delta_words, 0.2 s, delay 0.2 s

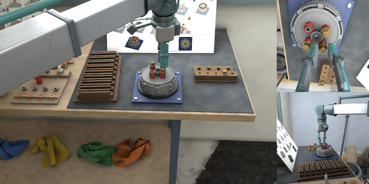R 53 478 688, 0 100 0, -12 0 99, 20. Base. Camera 581, -3 66 75, 100 5 0

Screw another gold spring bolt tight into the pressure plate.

R right 0 tipaway 0 close 19 B500500500
